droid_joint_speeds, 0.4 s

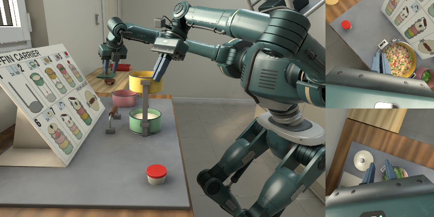R joints 104 33 -93 57 -111 104 96, 613 -377 159, 11 -45 -88, -98 -21 -1, 28. L joints 113 11 -90 84 -98 97 88, 529 15 205, 47 14 -87, 28 -96 0, 4. Torso joints 249. Base. Camera 754 647 349, -35 -87 -34, -93 36 4

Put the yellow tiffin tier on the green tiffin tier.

[0.00, 0.00, 0.00, 0.00, 0.00, 0.00, 0.00, 0.74, -0.02, 0.00, -0.02, 0.02, -0.02, -0.02, 0.02, 1.00, 0.000, 0.000, 0.000, 0.000]
